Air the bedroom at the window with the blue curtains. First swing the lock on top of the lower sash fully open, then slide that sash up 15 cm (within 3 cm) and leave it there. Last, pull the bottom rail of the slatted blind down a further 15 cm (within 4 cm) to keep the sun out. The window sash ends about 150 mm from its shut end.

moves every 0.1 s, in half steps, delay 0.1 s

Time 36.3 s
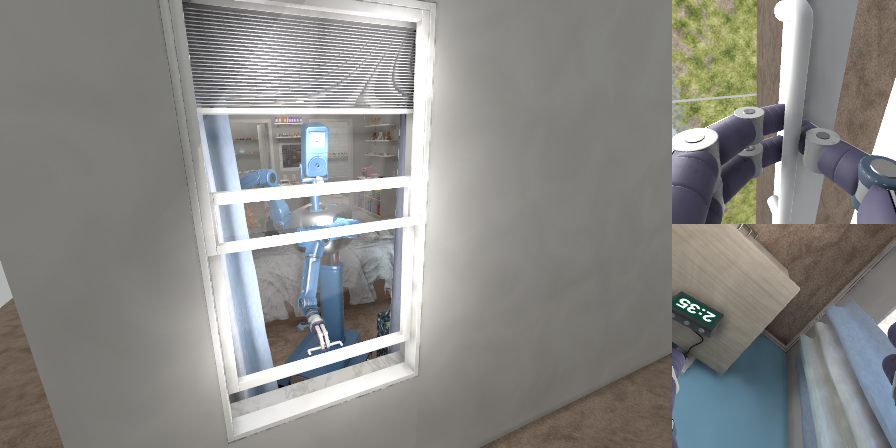C515 R367612618500600500592500460126t500425646i512574647m488574647e402548698 L480706530536541416484591537001t500515647i512497645m488496645e477608615

Lt500508499i500486501m500486501
Lt500506498
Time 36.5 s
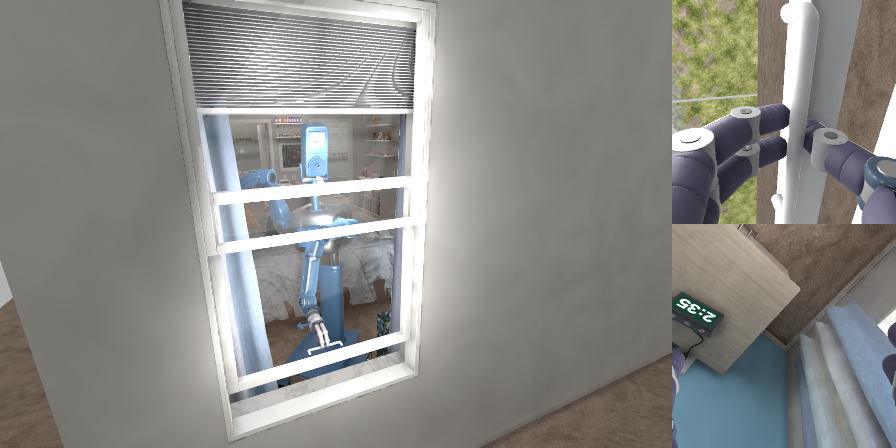C515 R367612618500600500592500460126t500425646i512574647m488574647e402548698 L480706530536540416484591537006t500518647i512495644m488494645e476608615

Li500490502
Lt500499499m500496501
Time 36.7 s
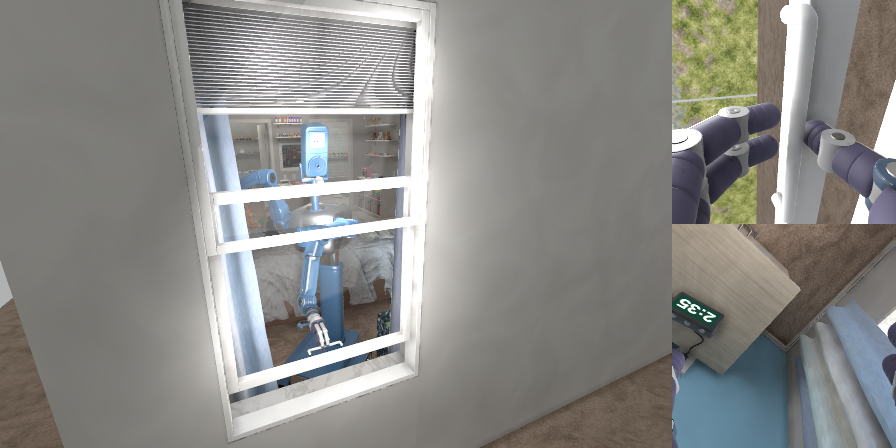C515 R367612618500600500592500460126t500425646i512574647m488574647e402548698 L479706530536541416484591537021t500522645i512484646m488484646e476608615

L502498507t500504500i500491501m500491501
L495488525t500505500i500491500m500491500
